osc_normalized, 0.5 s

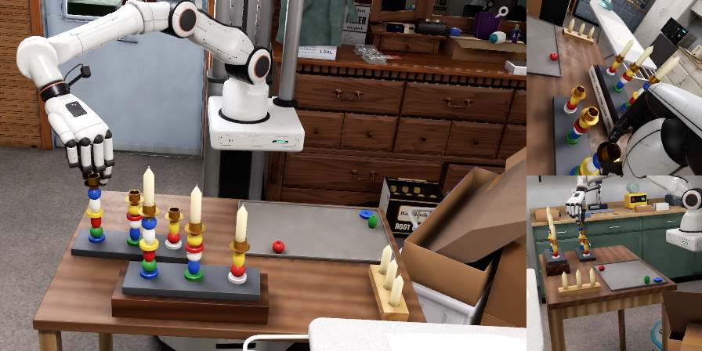R 625 -407 201, 0 6 -100, 71 70 4, 15, tips 18 41 176, 23 91 178, 10 64 99, -14 59 88, -31 58 80. Camera 1935 -219 874, -88 14 -45, 12 99 8

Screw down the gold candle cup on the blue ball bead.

[0.000, 0.000, 0.000, 0.000, 0.000, 0.000, 1.00, -0.055, 0.103, -0.006, 0.059, -0.095, -0.011, 0.000, 0.000, 0.000, 0.000, 0.000, 0.000, 0.000, 0.000, 0.000]
